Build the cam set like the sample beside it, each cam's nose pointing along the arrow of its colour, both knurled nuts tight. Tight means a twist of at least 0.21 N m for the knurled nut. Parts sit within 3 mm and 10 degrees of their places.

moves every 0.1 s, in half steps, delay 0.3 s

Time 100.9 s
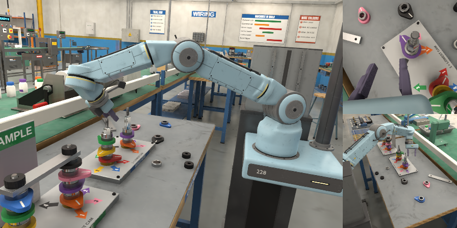C516 R454570473541576550576501436047e511508458

R530530617500452500500e532450563
R526532617500452500500
R527536615500452500500
R524536604498456500500
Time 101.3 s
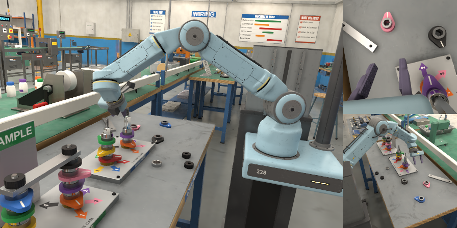C516 R459576502519576562595501470047e517494472

R518534589498462502500
R513534564500470502500
R507530537500480500500
R502520514500490500500
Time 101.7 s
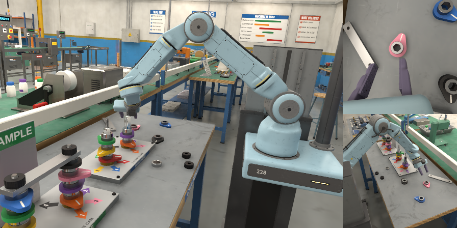C516 R464582524500576565600500501047e523487485

hold
R500500500
hold
hold
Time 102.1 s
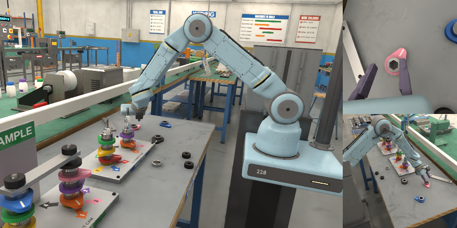C516 R467589536487577563598500521047e523488490

hold
R500514500e495508505
R500528502e489516507
R500530502e488518502
R500524500500498500477e490514499
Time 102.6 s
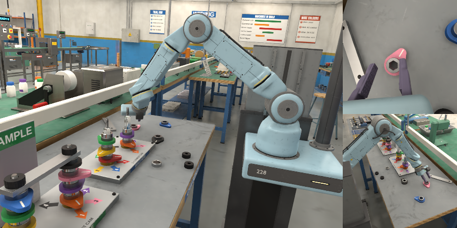C516 R467590536486577563598501521047e523488490

R500516498e494510499
hold
hold
hold
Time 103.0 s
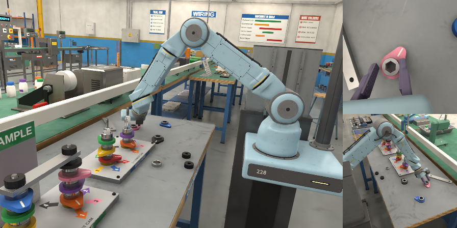C516 R466595536486577563598500521043e520492491

R501478496500504500500
R502454488500508500500
R502430468500518500500
R503422446502528500500
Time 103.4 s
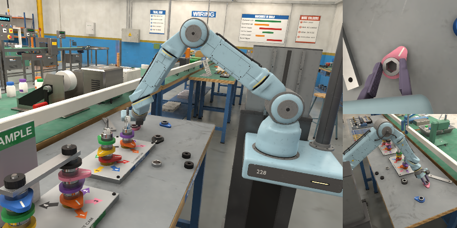C516 R467596536486577563598500521034e520492491

R502416426502534500500
R503420416500534500500
R503424407500536500500e514478456
R503428402500536500500
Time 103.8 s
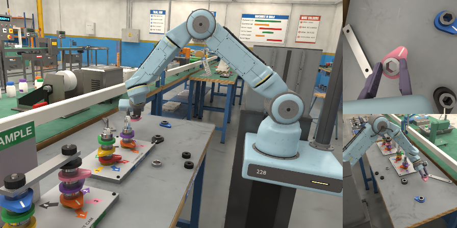C516 R467581527496576565600501505034e525485486

R503432402500536500500
R501436401500536500500
R500442395500536500500
R501450391500536500500
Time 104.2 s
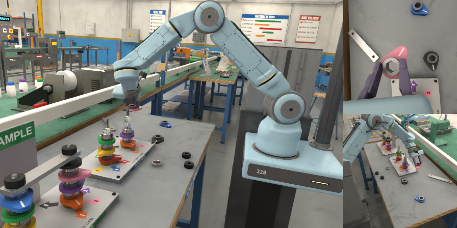C516 R468564507513577563598501479034e528480476

R502464397500532498500
R502480411502528498500
R501494434502520500500
R500502458500512500500
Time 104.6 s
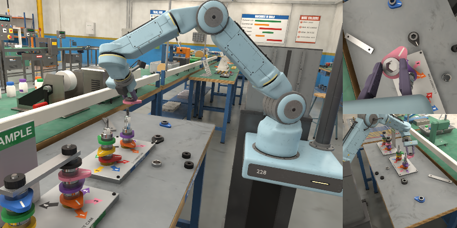C516 R469553485528577557589501454034e528481465

R501502480
R499502494500502500500
hold
hold
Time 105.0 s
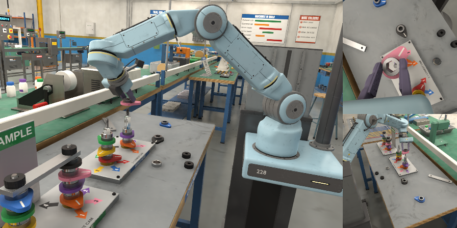C516 R469551473536577554582501443034e526485457

R500518502500498500500e495504509
R500536502
R500544502500498500500
R500540500
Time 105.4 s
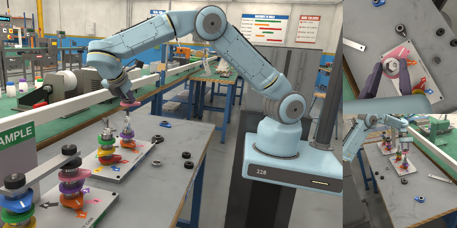C516 R469552472536577553582501443034e525485457

R500524500
R500508500
hold
hold
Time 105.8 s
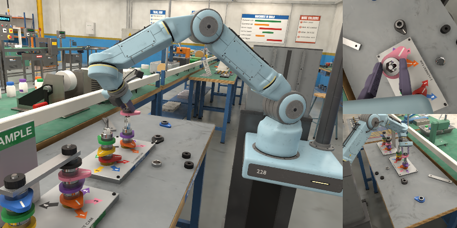C516 R469561472535577553583501444034e523488458

R498502498
R498506498
R500512498
R500516500
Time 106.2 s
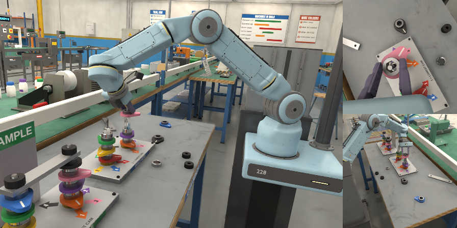C516 R469562472535577553583501444034e523488458

R500518500
R500524500
R500532500
R500540500
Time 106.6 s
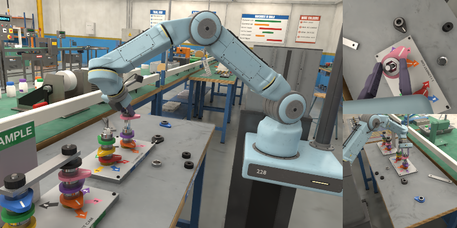C516 R469564472535577553583501444034e522490458

R500534500
R500522500500500500512
R502510498
hold
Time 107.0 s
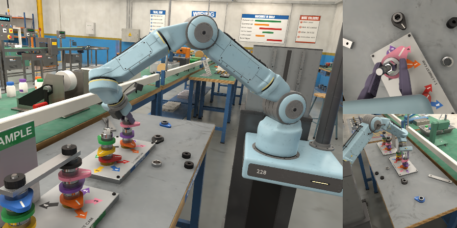C516 R469572472535577553583501444034e520493458

R502500498
hold
hold
hold
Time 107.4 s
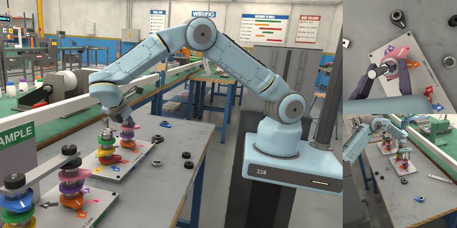C516 R469574472535577553583501444046e519494458

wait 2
R500478502500498500500
R503454508500494500500
R514438532500488500500
R526438560500486500500
R537462586500486500500e542442548
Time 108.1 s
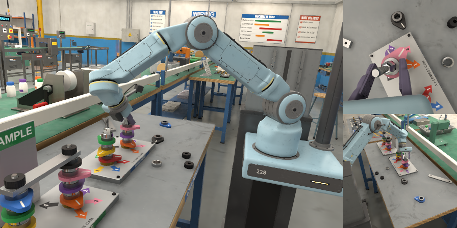C516 R469571472535577554583501445046e520493458

R541492600500484500500e537452555
R542514605500484500500e529464552
R542522603500484500500
R541528600500484500500
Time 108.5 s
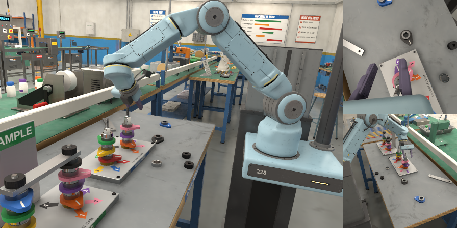C516 R476561487529577557589501454046e528481464

R541534600500484500500
R541536598500484500500
R541540596500484500500
R541540596502484500500e503500549
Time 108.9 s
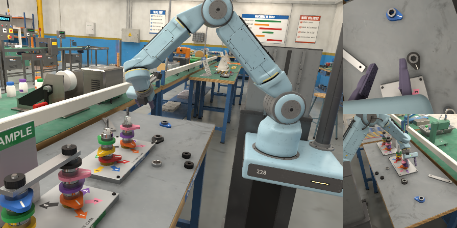C516 R485567509522577560594501465046e534474474

R539542596500484500500
R537542596500484502500
R538544594500486502500
R535542584500486500500
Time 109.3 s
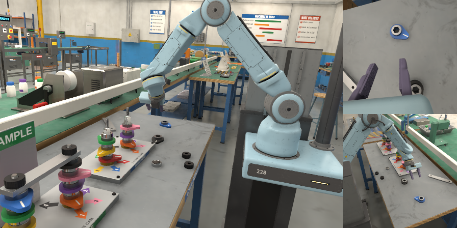C516 R494575530515576563597500477046e535473484

R529540571500488500500
R518534547500490500500
R511528526
R505514511502498500500
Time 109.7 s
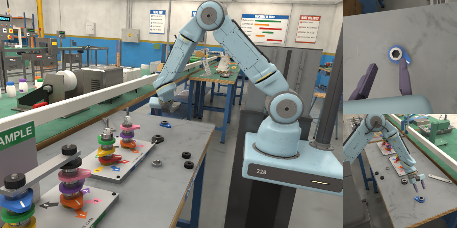C516 R501585549508577563599500488046e534476494

hold
hold
hold
R498516498e495510507
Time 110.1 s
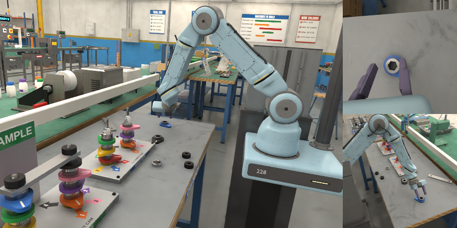C516 R504590555506577564600500491046e531480497

R496530497e485520508
R496532501
R498524502500500500478
R500514500
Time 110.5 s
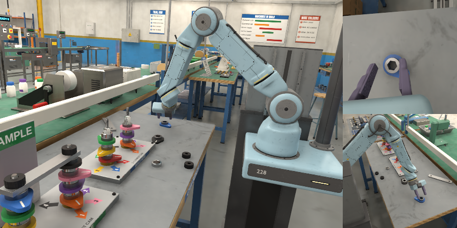C516 R503592554506577564600500491046e531481497

R500506498
hold
hold
hold
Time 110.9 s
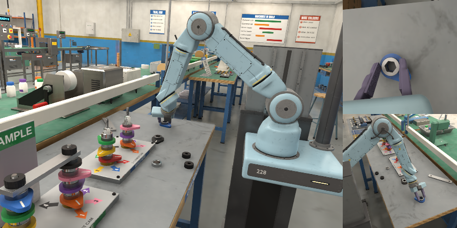C516 R503596554506577564600500491035e527485498

hold
R499480492
R493456481
R482436455500498502500
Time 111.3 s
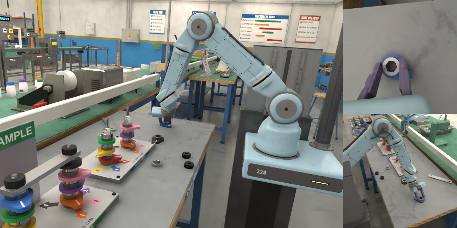C516 R503596554506577564600500491034e527485498

R471430429500496500500
R468430413500496500500
R462434406
R459438400500498500500
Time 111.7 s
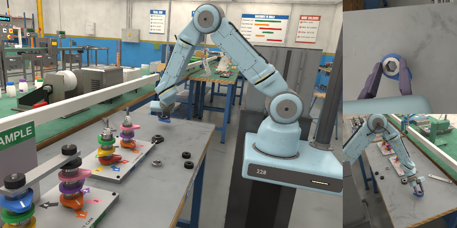C516 R500586547504577564600501492034e532479494

R461442400500496500500e524476459
R459442398500496500500e522480461
R459444398500498500500e514486459
R458448395500498500500
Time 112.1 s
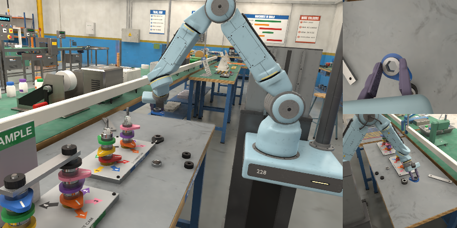C516 R493574529503577564600501494034e539470483

R460448396500496500500
R458448395500496500500
R458452393500496500500
R456456391
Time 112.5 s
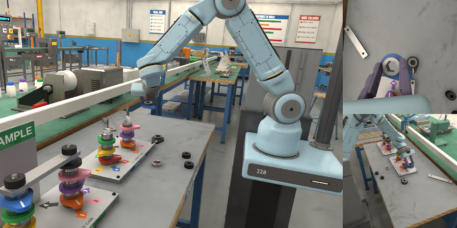C516 R483560504501577564600501497034e542467474

R458458393500498500500
R456462393500496500500e482524457
R457468389e474532452
R455480387500496500500e469540443
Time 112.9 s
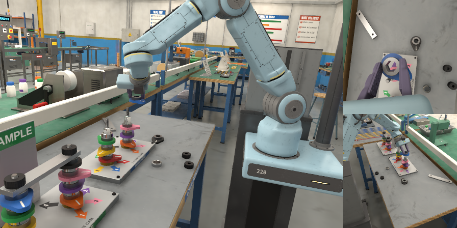C516 R474550481500577564600501500034e542468464

R456492391e466548439
R461514402502496500500e463556443
R469534419
R479538449500498500500
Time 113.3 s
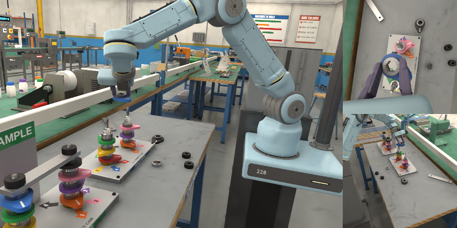C516 R464544456498577564600501502034e537475453

R488532472
R495518489
hold
hold
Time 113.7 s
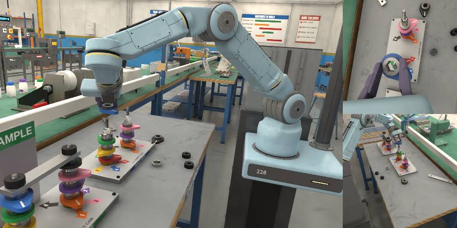C516 R458550441497576565600501504034e530486442

hold
R500520502500504500500
R502538502500508500500
R500546500
R500540500
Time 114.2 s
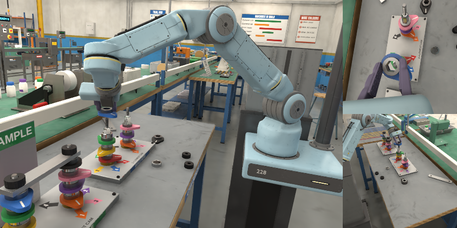C516 R458551440497576565600501504034e529488441

R500524500
R500508500
hold
hold
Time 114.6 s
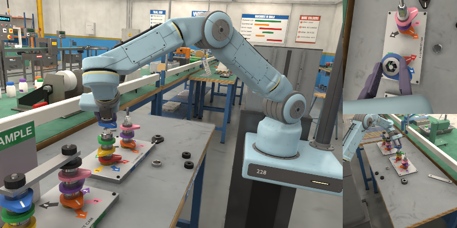C516 R458560440499576565600501501034e526492440

R500502498
R500504498
R500510498502500500500
R500516498
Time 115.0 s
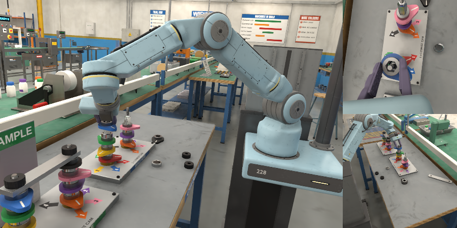C516 R458562440499576565600501501034e526492440

R500520500
R500518500500500500512
R502512500
R504504501
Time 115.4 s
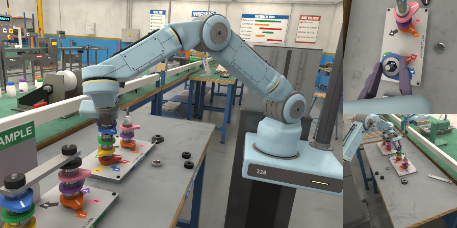C516 R458565440499576565600501500034e525493440

hold
hold
hold
R500476500
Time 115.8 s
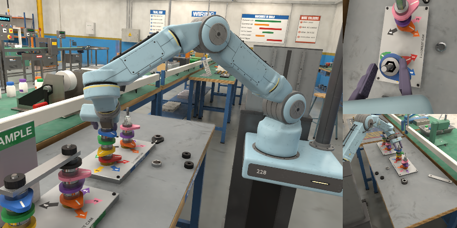C516 R459567440499576565600501501046e525494440

R504450501
R529432506498498502500
R557438512
R582482517500498500500e551432527
R592540519500496498497e537452525
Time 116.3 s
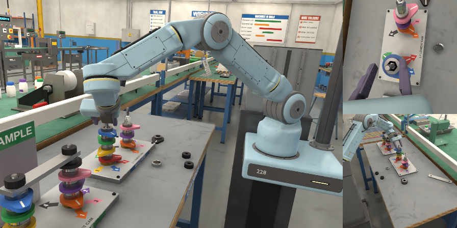C516 R459561440499576565600501500046e526491440

R590570520e524470515
R586576518500498500500e515484508
R579582515500498500500
R573588516500498500500
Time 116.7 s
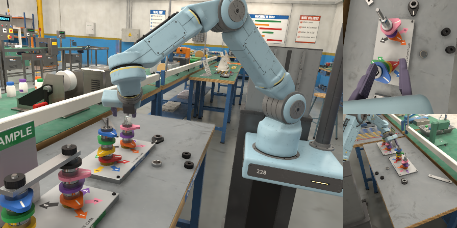C516 R473556443497576565600501503046e537478445

R555588512500498500500
R537582507500498500500
R520564505
R506544501498498500500
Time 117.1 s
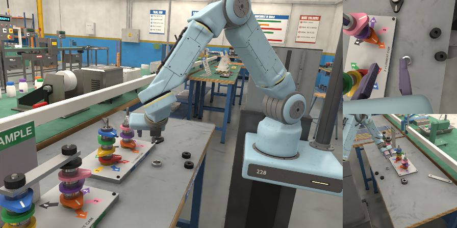C516 R493576447496576564600501505043e538476445

R500522500
hold
hold
R500514500
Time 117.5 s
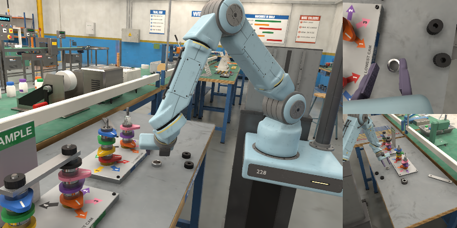C516 R498590448495576564600501506043e533483442

R500528498e482520498
R498530498
R498524500500500500479
R500514502
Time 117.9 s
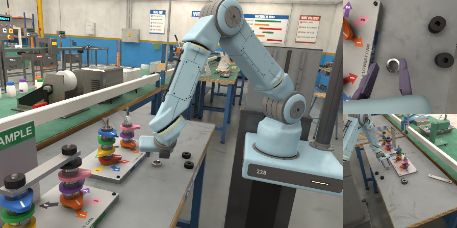C516 R498592448495577564600501507043e532484441

R500506500
hold
hold
hold
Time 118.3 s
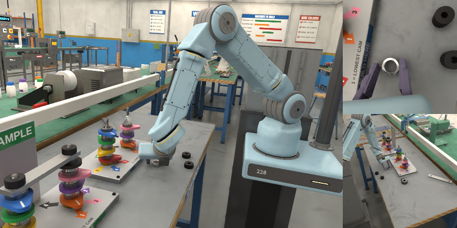C516 R498598448495577564600501507041e529487440

hold
R500480502
R497458504
R488432513
